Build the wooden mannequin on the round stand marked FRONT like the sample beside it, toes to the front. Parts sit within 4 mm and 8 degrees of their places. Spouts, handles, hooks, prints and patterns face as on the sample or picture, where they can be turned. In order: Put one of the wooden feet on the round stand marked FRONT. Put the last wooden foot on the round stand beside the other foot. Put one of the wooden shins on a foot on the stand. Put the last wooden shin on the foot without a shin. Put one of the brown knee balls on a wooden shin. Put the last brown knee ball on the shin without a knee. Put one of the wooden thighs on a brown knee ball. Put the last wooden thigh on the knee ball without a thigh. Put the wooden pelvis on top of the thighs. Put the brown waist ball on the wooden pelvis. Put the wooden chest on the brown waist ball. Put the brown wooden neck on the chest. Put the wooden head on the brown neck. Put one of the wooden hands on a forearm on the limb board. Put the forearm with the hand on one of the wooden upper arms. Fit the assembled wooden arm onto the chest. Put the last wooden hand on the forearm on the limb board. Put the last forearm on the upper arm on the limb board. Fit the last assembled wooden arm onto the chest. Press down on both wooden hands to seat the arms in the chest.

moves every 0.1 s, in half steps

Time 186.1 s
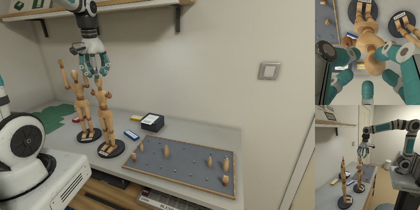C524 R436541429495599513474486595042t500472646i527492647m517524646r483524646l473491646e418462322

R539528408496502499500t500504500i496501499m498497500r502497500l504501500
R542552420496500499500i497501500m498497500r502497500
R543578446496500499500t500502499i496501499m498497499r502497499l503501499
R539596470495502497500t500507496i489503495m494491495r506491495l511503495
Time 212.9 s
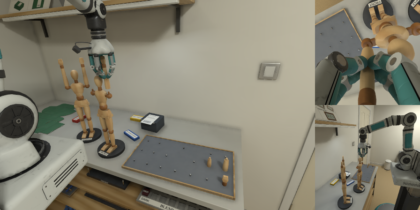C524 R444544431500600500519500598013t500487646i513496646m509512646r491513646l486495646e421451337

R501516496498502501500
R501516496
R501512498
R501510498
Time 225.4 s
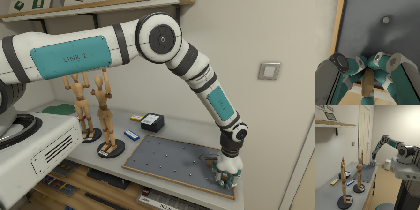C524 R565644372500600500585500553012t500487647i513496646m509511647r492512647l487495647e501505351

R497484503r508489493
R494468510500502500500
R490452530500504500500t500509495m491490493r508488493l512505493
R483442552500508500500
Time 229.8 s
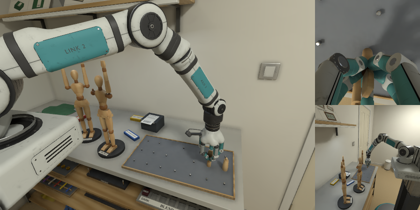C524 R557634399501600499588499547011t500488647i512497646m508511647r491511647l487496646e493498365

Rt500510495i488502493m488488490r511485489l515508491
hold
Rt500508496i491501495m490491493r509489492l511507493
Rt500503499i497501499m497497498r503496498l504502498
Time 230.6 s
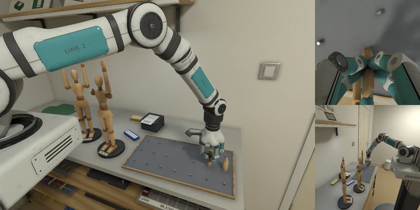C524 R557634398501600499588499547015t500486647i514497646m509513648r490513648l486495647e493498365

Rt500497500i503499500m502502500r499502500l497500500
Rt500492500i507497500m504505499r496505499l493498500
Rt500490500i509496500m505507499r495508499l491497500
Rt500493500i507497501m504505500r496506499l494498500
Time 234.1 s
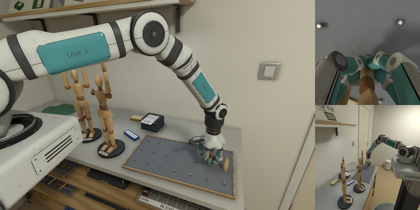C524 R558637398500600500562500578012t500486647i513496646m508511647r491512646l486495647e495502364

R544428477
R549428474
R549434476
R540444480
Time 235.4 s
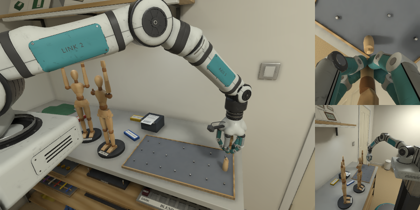C524 R573619391500600500562500579012t500486647i513496646m508511647r491512646l486495646e496497358

R495534505
R497530503
R498522499
R498512499
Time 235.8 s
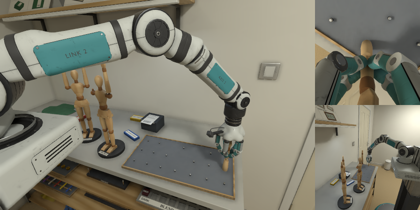C524 R573625392499600501561500579012t500486647i513496646m508511647r491512646l486495646e498502358

R498508499
R498506499
R498506499
R498506499
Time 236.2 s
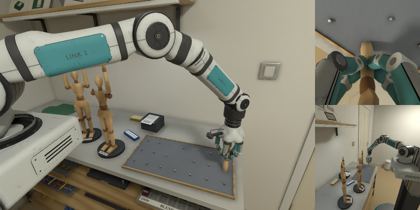C524 R573627392499600501561500579012t500486646i513496646m508511647r492512646l486495646e498504358

R498506499
hold
hold
R495510497t500515491i480506486m486480484r511482486l521508486
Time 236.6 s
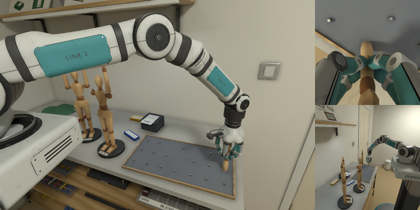C524 R573627392499600501561500579012t500486646i513496646m508511647r492512646l486495646e498504359

R493518498t500520488i474508481m483475478r515477481l527510481
R493524496t500521487i473508480m482474477r516476480l527510480
R493524496l528510479
R491520496
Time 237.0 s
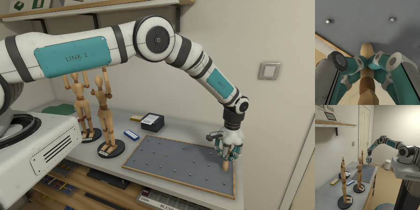C524 R573629392500600501561499579011t500486646i513495646m507511647r492511646l486495646e498506359

Ri473509479r517477479
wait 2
R495512497
R496504499
R498498499
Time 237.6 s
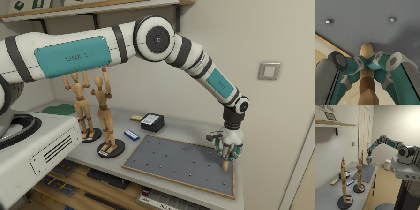C524 R573629392500600501561500579011t500486646i513496646m507511647r492511646l486495646e498506359

R498494499
hold
hold
hold
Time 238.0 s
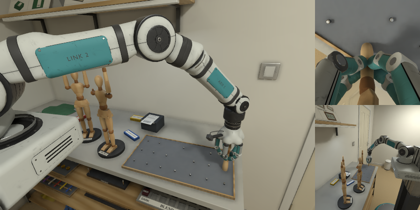C524 R573629392499600501561500579011t500486646i513496646m507511647r492511646l486495646e498505359

hold
Rt500516491i479507486m486480484r513482486l522508486
Rt500506497i492503496m495493496r505493496l508503496
Rt500499500i501500500m500501500r500501500l499500500
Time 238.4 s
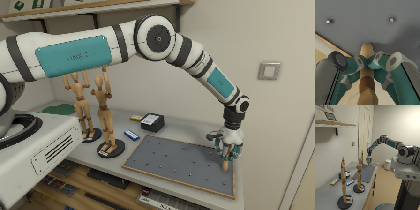C524 R573628392499600501561500579013t500486647i513495647m508512648r491512647l486495647e498505359

hold
Rt500499499m500500499r500500499
Ri500500499m500500499r500500499l500500499
Rt500497499i502499499m501502499r499502499l498499499
Rt500493500i507498499m505506499r496505499l494498499
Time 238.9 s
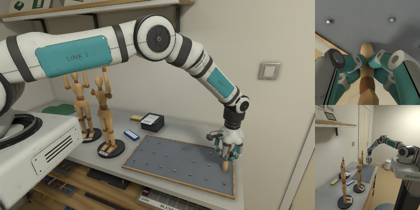C524 R573628392499600501561500579018t500483646i516495646m509514647r490514646l483494646e498505359

Rt500490500i511496500m508510499r493509500l489497500
Rm507508500r494507501l491497501
Ri506498501m504505500l495499501
hold
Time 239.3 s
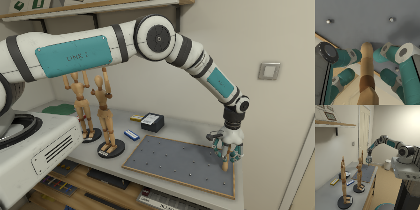C524 R573628392499600501561500579038t500474646i525491646m516522646r484522646l475492647e498505359

hold
hold
R498506499500508500500
R498514499499520498500
R498518499499524498500
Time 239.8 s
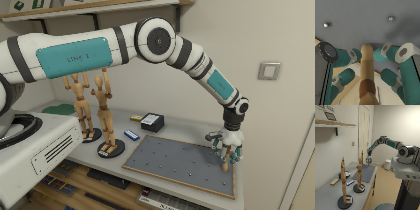C524 R573631392500600500568500573038t500473646i526491646m516522646r484522647l475492647e498506359

R498516501499522498500
R498510499500514500500
R498502499500506500500
hold
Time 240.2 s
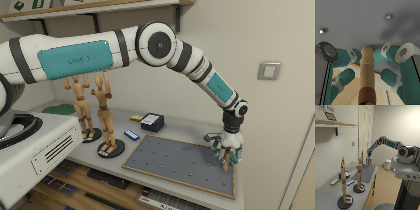C524 R573633392500600500574500567038t500473646i526491646m516522646r484522647l475492647e499508359

hold
Rt500501500i499501500m500499500r501499500l502501500
Rt500504500i496502500m498496500r503496500l505502500
hold
Rt500504500i496501500m497497500r503496500l505501500
Rt500504500i495501500m497497500r503496500l505501500
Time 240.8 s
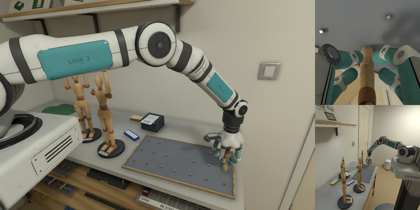C524 R573633392500600500574500567030t500477646i522493646m514519646r487518647l479493647e499508359

Rt500504500m497497500r503496500l505501500
Rt500504501i495502500m497496500r503496500l506502500
Rt500504501i495502500m497496500r503496500l506502500
Rt500504500i495502500m497496500r503496500l506502500
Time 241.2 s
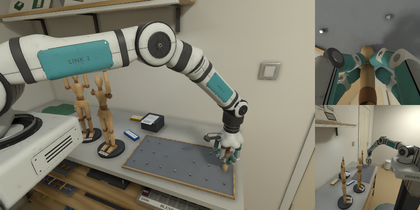C524 R573633392500600500574500567020t500482647i517494647m511515647r490514647l485495647e499508359

Rt500506500i495502500m497496500r503496500l506502499
Rt500506500i499500500m497496500r504495500l501500499
Rt500503499i495501498m498497498r503496498l506502497
Rt500506495i489503493m494492494r506491493l512504493
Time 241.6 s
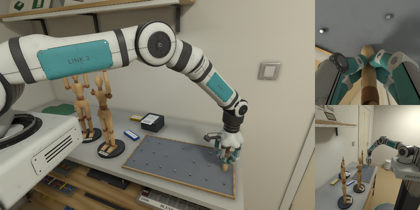C524 R573632392500600500574500567015t500485648i516495648m510514648r491512648l486496648e499508359

Rt500510493i484505490m491487490r510487489l517506490
R498496499t500511493i483505490
R498480499t500510494
R498460499
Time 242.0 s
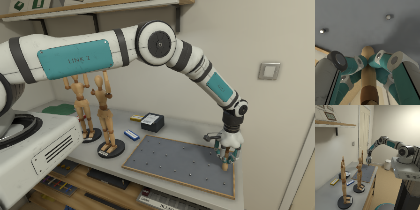C524 R573632392500600500574500567013t500486646i515495647m509512646r492511646l488496647e498507359

R498432501m491488491
R494410500l516505490
R485394504
R474392509
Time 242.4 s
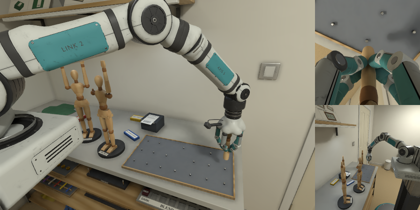C524 R572614392500600500574500567013t500486646i515495647m509512646r492511646l488496647e495493358

R457398518
R443408526
R430418532
R421428537
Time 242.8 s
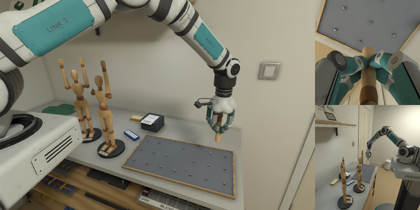C524 R561595398500600500574499567013t500486646i515495647m509512646r492511646l488496647e485475359

R415434538
R416434540
R416434540
R415436538
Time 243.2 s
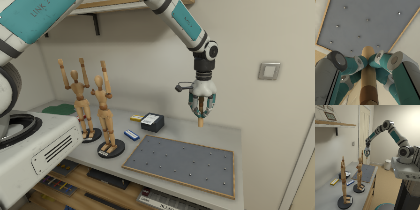C524 R543581407501600500574499567013t500486646i515495647m509512646r492511646l488496647e473461360

R415436538
R416434540
R416434540
R415436538
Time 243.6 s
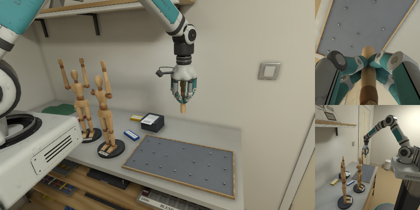C524 R526567415501600500574499567013t500486646i515495647m509512646r492511646l488496647e459451359

R415436538t500509495m490489491
R418436540
R418436540
R415436538
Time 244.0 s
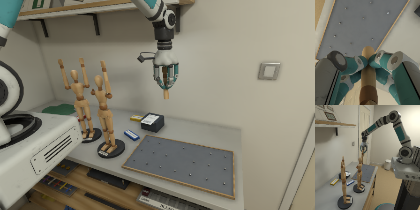C524 R508554424500600500574500567013t500486646i515495647m509513646r492511646l488496647e447444356

R415436538
R418436540
R418436540
R418436540
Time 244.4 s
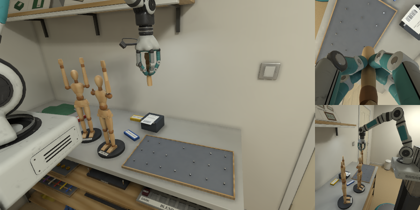C524 R490541433500600500574500567013t500486646i515495647m509513646r492511646l488496647e438440353

R417436538
R417438538
R414442534
R409448530
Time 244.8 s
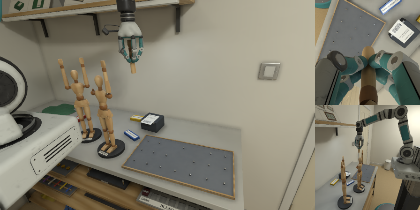C524 R471528441500600500574500567013t500486646i515495647m509513646r492511646l488496647e431437351

R402458521
R396470514
R394482507
R392492499
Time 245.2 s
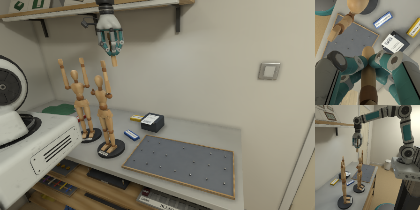C524 R449521445500600500574500567013t500486646i515495647m509513646r492511646l488496647e424436348

R391500495
R393512497
R408536497
R426562496
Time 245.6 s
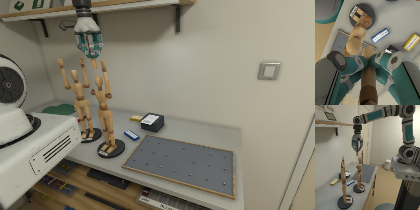C524 R427525444501600500574500567013t500486646i515495647m509513646r492511646l488496647e420435346

R457578495
R482582497i483505489m491489492
R497564497
R501540496
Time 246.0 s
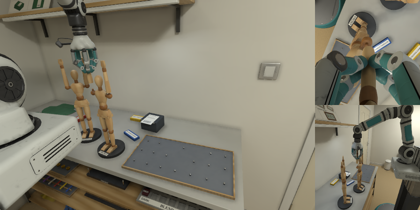C524 R420541444500600500574500567013t500486646i515496647m509513646r492511646l488496647e419436351

R501518496
hold
hold
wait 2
R503498497
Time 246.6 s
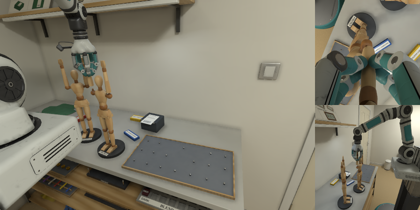C524 R420544444500600500574500567013t500486646i515496646m509513646r492511646l488496647e419437352

R505498496
R505498496
hold
hold
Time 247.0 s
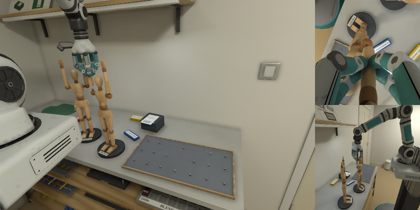C524 R421544444500600500574500567013t500486646i515496646m509513646r492511646l488496647e419437352

R505506495499500502500
R506514492497502503500
R507516494
R505512496
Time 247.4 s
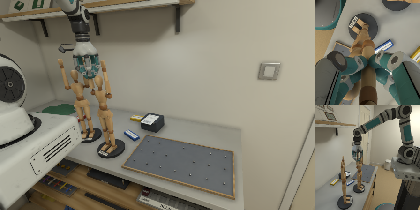C524 R421546444499600498575502567013t500486646i515496646m509513646r492511646l488496647e419437353

R503508495
R501506496
R501506498
hold
